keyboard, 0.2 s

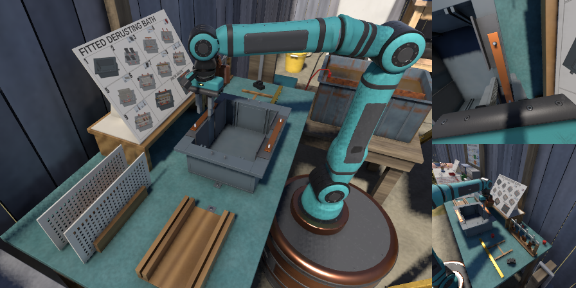R -36 493 752, -1 100 -1, -91 0 41, 29. Base. Camera 639, 0 65 76, 100 0 0

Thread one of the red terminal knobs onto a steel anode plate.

> d14 r21 w20 k1
